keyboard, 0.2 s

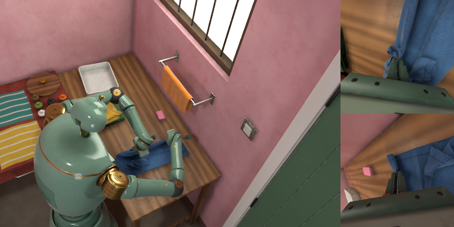R 203 1634 1146, 1 79 61, 41 56 -72, 5. L 2 1624 1031, -16 94 30, 45 34 -82, 5. Base. Camera 1672, 9 77 63, 99 -12 0

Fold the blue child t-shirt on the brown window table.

R> d5 f6 s8 i3 j2 z2 L> d4 f6 s7 i1 j1 x4
